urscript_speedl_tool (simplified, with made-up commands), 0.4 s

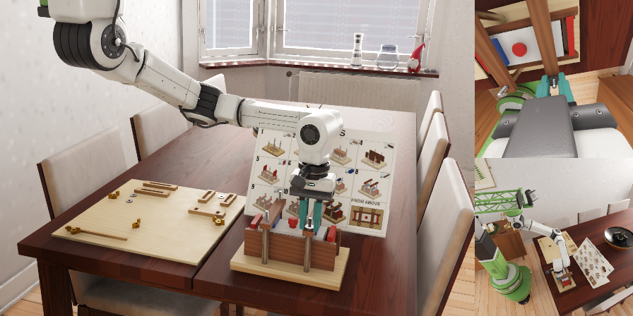R 177 540 1076, 0 100 0, 95 0 -32, 20. Base. Camera 694, 1 33 94, 100 -2 0

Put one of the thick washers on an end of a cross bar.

speedl(in_tool([0.001, 0.000, -0.001, 0.00, 0.00, 0.00]), a=5)
rq_move(151)
set_base([0.000, 0.000, 0.000])
